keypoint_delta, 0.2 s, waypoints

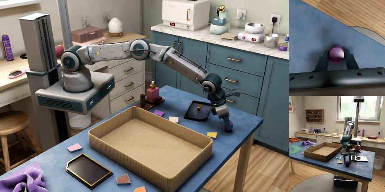R 378 750 1150, 42 91 -6, -12 -1 -99, 37. Base. Camera 783, 0 46 89, 100 1 0

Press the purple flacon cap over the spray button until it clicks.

R495459504499499489501500509 B500500500
